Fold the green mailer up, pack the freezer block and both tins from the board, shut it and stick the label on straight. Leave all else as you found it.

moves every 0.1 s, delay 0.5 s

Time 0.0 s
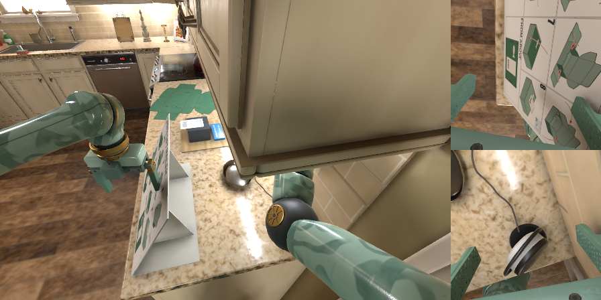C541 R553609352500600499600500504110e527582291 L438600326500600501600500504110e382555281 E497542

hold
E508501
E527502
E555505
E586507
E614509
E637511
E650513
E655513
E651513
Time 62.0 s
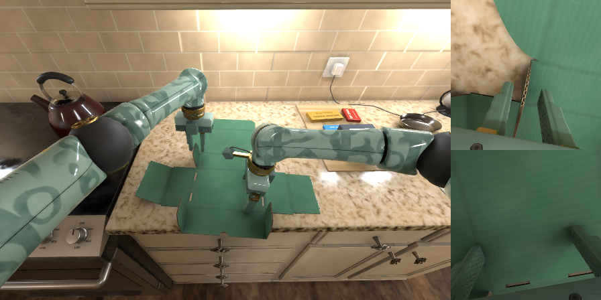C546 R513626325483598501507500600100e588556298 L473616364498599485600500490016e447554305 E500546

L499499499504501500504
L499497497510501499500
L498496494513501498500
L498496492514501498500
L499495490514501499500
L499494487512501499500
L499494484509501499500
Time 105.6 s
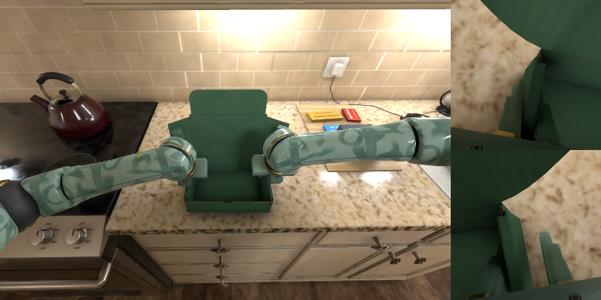C546 R529621338502591541600499498032e594546297 L471621342502587549600499498009e403576289 E500546

L500509499
L500511499501501500500
L500512500
L499513500
L499515500501500499500
R500501501500500500500 L499515500
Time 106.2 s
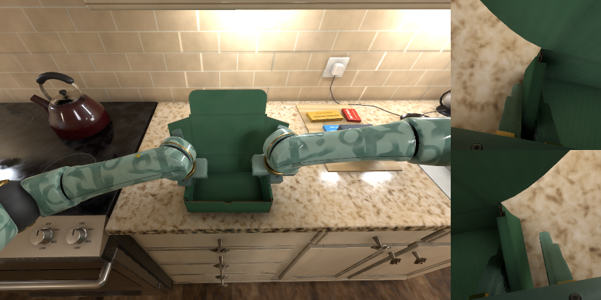C546 R529620339502591541600499498032e594546297 L471622342502587548600499498009e403577289 E500546

hold
R500500501 L499514500502501500500
hold
hold
L499516501
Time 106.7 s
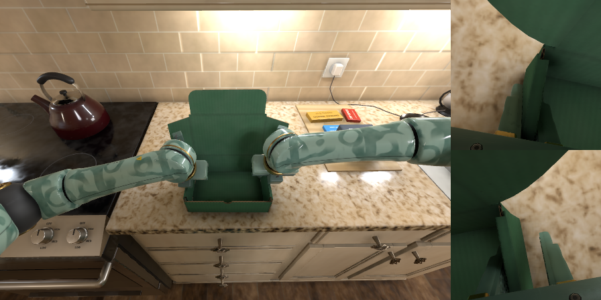C545 R529621339502591541600499498032e594547297 L471624342502587548600499498009e403577289 E500546

L500518501
hold
hold
L500501502500500500500
hold
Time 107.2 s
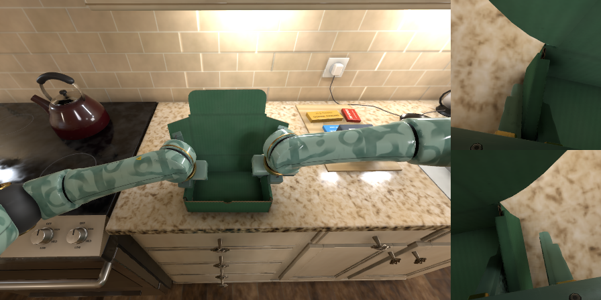C545 R529621339502591541600499498032e594547297 L471624342502588548600499498009e403577289 E500546

hold
hold
hold
L500500500500500500500
hold
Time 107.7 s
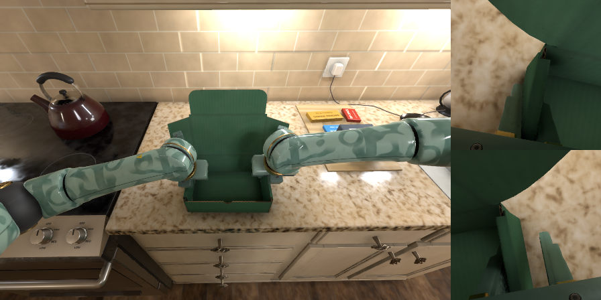C546 R529621338502591541600499498032e594546296 L472623342502589546600499498009e404577289 E500546

hold
hold
L500500500501500500510
hold
hold
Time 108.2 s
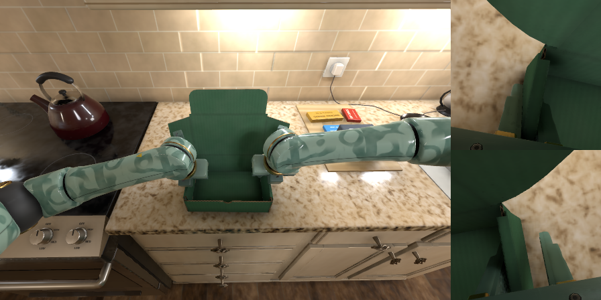C546 R529620338502591541600499498032e594546296 L472623342502589546600499497009e404577289 E500546

L499501500500500500503
hold
hold
L499510500504499500496
L498517501507499501492
L498518499506500501500
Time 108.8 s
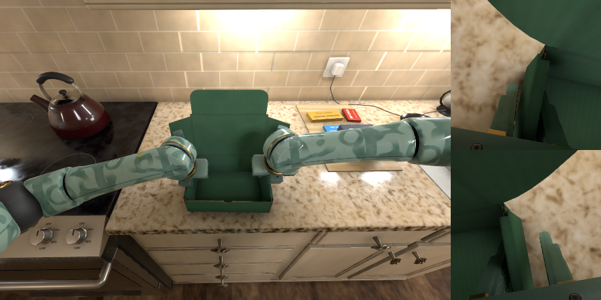C546 R529621338502591541600499498032e594547296 L472623342502589546600499497023e404577289 E500546

L498517499505500501500
L498520499505500501500
L498522499
L498525499
L500501502500500500500
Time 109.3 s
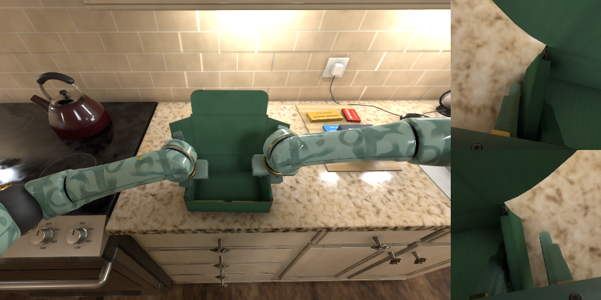C546 R529621339502591541600499498032e594547297 L472624343502587550600499498014e403578289 E500546

L499500502
hold
R500499499
hold
hold
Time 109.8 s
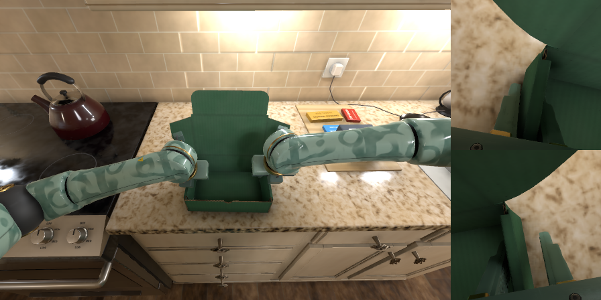C545 R529621339502591541600499498032e594547297 L472624343502588547600499498014e404578290 E500546

L500501500
hold
L500500500
hold
L500502500
